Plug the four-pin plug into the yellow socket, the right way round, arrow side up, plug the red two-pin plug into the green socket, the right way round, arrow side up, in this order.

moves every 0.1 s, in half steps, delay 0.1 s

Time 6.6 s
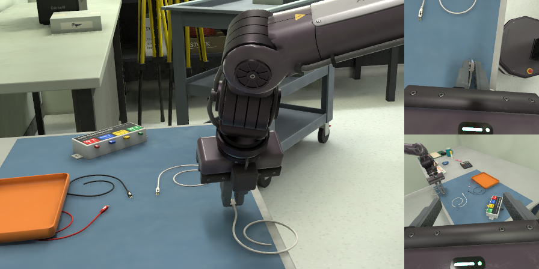C520 R497527556461526412409504541110e597525627 L507595441492587549599500517009e581512389

L472432544500490500500
L458454565500484500500
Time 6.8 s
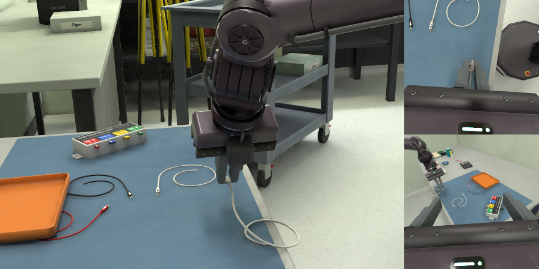C520 R497527556461526412409504541110e597525627 L505586444490587549598500520009e581509388

L449474578500480500500
L447486580500480500500
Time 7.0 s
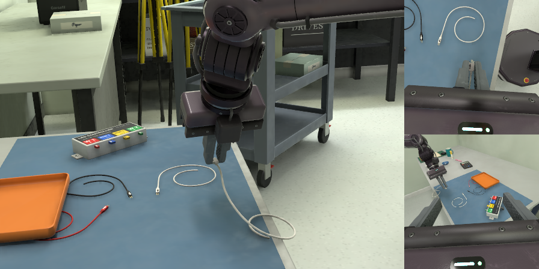C520 R497527556461526412409504541110e597525627 L500582452487587548596500527009e578512390

L447492582500480502500
L447496580500480502500
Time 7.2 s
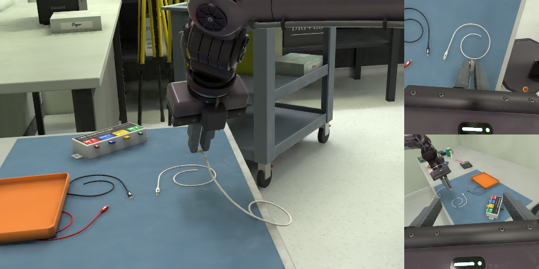C520 R497527556461526412409504541110e597525627 L494581461483587547594500534009e572517394

L449500580500480500500
L449502580500480500500e449540562
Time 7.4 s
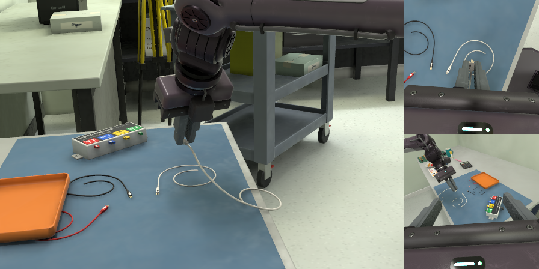C520 R497527556461526412409504541110e597525627 L488581470480587546591500541009e567522400

L449506580500480502500
L449510580500480502500
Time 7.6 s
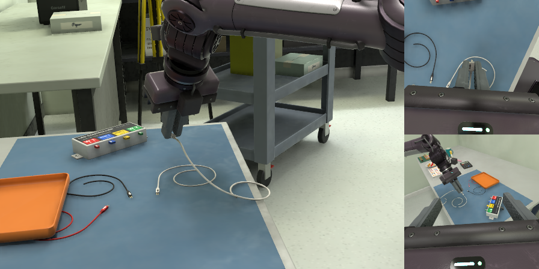C520 R497527556461526412409504541110e597525627 L482582479476587544588500548009e561526406

L450516576500480502500
L452526572500480500500
